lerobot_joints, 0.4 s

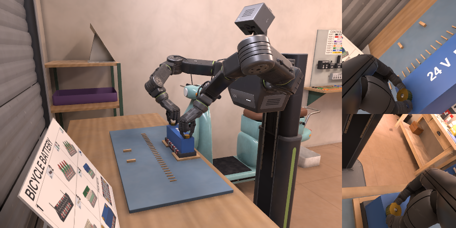R joints 99 36 -111 95 135 -69 -89, 438 -90 112, 0 0 -100, -68 73 -1, 8, tips 12 25 104, 13 53 105, 5 37 59, -8 34 53, -18 33 48. L joints 116 32 -127 133 52 -68 111, 437 90 112, -1 1 -100, -100 1 1, 7, tips 13 -25 104, 16 -53 105, 5 -37 59, -9 -34 53, -18 -33 48. Torso joints 716. Base. Camera 791 997 461, -29 -92 -26, -95 30 -1
{"right_j1.pos": 99.4, "right_j2.pos": 36.3, "right_j3.pos": -111.0, "right_j4.pos": 95.5, "right_j5.pos": 134.5, "right_j6.pos": -69.1, "right_j7.pos": -88.9, "right_grip.pos": 9, "right_thumb_x.pos": 12.4, "right_thumb_y.pos": 24.6, "right_thumb_z.pos": 103.8, "right_index_x.pos": 13.0, "right_index_y.pos": 52.5, "right_index_z.pos": 104.9, "right_middle_x.pos": 5.3, "right_middle_y.pos": 36.9, "right_middle_z.pos": 59.1, "right_ring_x.pos": -8.4, "right_ring_y.pos": 33.8, "right_ring_z.pos": 53.2, "right_little_x.pos": -17.6, "right_little_y.pos": 32.9, "right_little_z.pos": 47.9, "left_j1.pos": 115.5, "left_j2.pos": 32.3, "left_j3.pos": -126.6, "left_j4.pos": 132.9, "left_j5.pos": 51.6, "left_j6.pos": -68.0, "left_j7.pos": 110.8, "left_grip.pos": 9, "left_thumb_x.pos": 13.2, "left_thumb_y.pos": -24.7, "left_thumb_z.pos": 104.0, "left_index_x.pos": 15.8, "left_index_y.pos": -52.6, "left_index_z.pos": 105.1, "left_middle_x.pos": 5.3, "left_middle_y.pos": -36.7, "left_middle_z.pos": 59.2, "left_ring_x.pos": -8.6, "left_ring_y.pos": -33.7, "left_ring_z.pos": 53.1, "left_little_x.pos": -17.6, "left_little_y.pos": -32.8, "left_little_z.pos": 48.0, "t1.pos": 715.7, "forward.pos": 0.0, "left.pos": 0.0, "turn_left.pos": 0.0}

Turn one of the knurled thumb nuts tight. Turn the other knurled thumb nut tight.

{"right_j1.pos": 103.4, "right_j2.pos": 44.3, "right_j3.pos": -115.3, "right_j4.pos": 106.9, "right_j5.pos": 127.9, "right_j6.pos": -49.1, "right_j7.pos": -61.5, "right_grip.pos": 0, "right_thumb_x.pos": 14.3, "right_thumb_y.pos": 42.3, "right_thumb_z.pos": 97.9, "right_index_x.pos": 16.0, "right_index_y.pos": 33.9, "right_index_z.pos": 98.1, "right_middle_x.pos": 5.3, "right_middle_y.pos": 37.0, "right_middle_z.pos": 55.1, "right_ring_x.pos": -8.4, "right_ring_y.pos": 33.8, "right_ring_z.pos": 50.5, "right_little_x.pos": -17.4, "right_little_y.pos": 32.9, "right_little_z.pos": 45.4, "left_j1.pos": 118.5, "left_j2.pos": 44.5, "left_j3.pos": -132.9, "left_j4.pos": 126.8, "left_j5.pos": 67.6, "left_j6.pos": -29.1, "left_j7.pos": 41.1, "left_grip.pos": 0, "left_thumb_x.pos": 14.8, "left_thumb_y.pos": -42.2, "left_thumb_z.pos": 97.7, "left_index_x.pos": 16.7, "left_index_y.pos": -34.1, "left_index_z.pos": 97.6, "left_middle_x.pos": 5.3, "left_middle_y.pos": -36.7, "left_middle_z.pos": 55.1, "left_ring_x.pos": -8.7, "left_ring_y.pos": -33.7, "left_ring_z.pos": 51.5, "left_little_x.pos": -17.3, "left_little_y.pos": -32.8, "left_little_z.pos": 45.3, "t1.pos": 715.4, "forward.pos": 0.0, "left.pos": 0.0, "turn_left.pos": 0.0}
